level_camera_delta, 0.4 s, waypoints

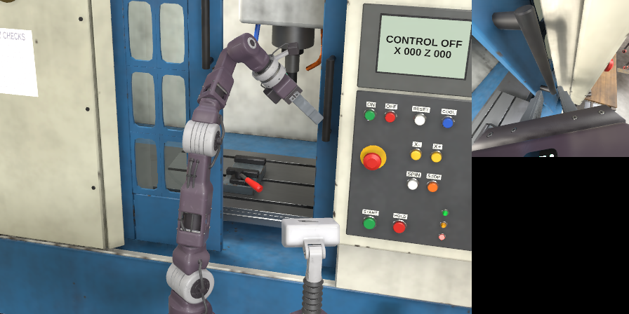R 194 695 1790, 67 72 19, 27 1 -96, 36. Camera 2116, 0 41 91, 100 -1 0

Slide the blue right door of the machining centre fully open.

R499501500499500501464
